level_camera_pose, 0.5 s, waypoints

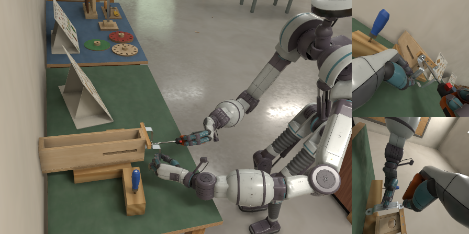R 160 917 1069, -92 17 -37, 24 -51 -83, 36, tips 27 30 154, 30 87 155, 5 85 154. L 58 993 1024, -32 25 91, 94 2 33, 2, tips 21 -47 153, 30 -69 155, 6 -69 154. Base. Camera 1888, 8 60 80, 99 -13 0
R540729517408517463524449417036t500500500i500500500m500500500 L515748506468525591594502533002t500500500i500500500m500500500 B500500500

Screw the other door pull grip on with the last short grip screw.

R539729517409517463524449417020t501528492i499482495m500493497 L514748506468525591594502533000t501478492i499515494m500508496
